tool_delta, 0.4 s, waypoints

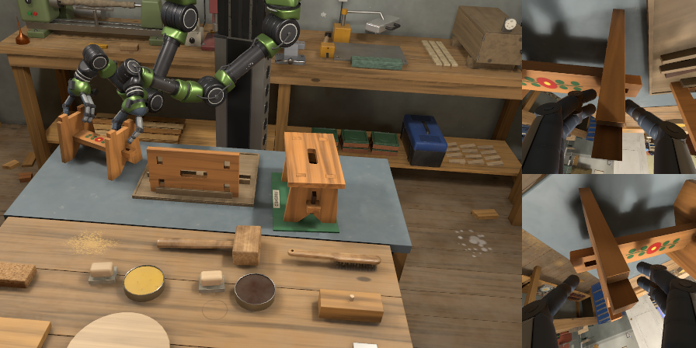R -642 864 1570, -2 81 -59, 90 -25 -37, 81, tips 0 -51 145, 12 47 147, -12 47 147. L -447 875 1469, -30 82 -49, 88 3 -48, 36, tips 0 28 145, 12 -26 147, -12 -26 146. Base. Camera 1882, 2 57 82, 100 -4 0

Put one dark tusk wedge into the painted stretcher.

R504501493501499499508t500498500i500506500m500505500 L495500495500500500501t500500500i500500500m500500500 B500500500
